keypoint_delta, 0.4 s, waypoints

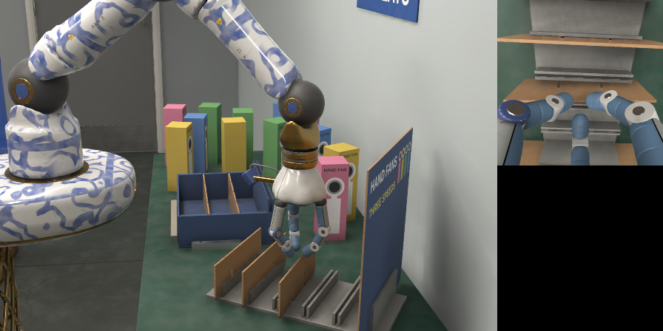R 85 470 1000, 0 100 0, 81 0 59, 17, tips 0 -17 146, 14 8 147, -14 8 146. Base. Camera 569, 0 31 95, 100 0 0

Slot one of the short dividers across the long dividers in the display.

R500524500504500503497500497t500500500i500500499m500500500 B500500500
